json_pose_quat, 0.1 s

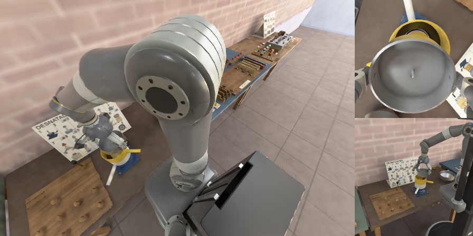R 409 187 247, 1 0 -100, 90 44 1, 112, tips 0 -71 176, 30 98 176, 0 65 178, -30 98 176. Base. Camera -5 109 792, 45 -39 -80, -65 -76 0
{"arm": {"position": [0.409, 0.187, 0.247], "rotation": [0.005, 0.527, 0.850, 0.005], "gripper": 0.112, "thumb": [0.000, -0.071, 0.176], "index": [0.030, 0.098, 0.176], "middle": [0.000, 0.065, 0.178], "ring": [-0.030, 0.098, 0.176]}, "base": [0.000, 0.000, 0.000]}

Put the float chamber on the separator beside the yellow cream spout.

{"arm": {"position": [0.407, 0.207, 0.240], "rotation": [0.006, 0.519, 0.855, 0.006], "gripper": 0.097, "thumb": [0.000, -0.055, 0.177], "middle": [0.000, 0.040, 0.178]}}
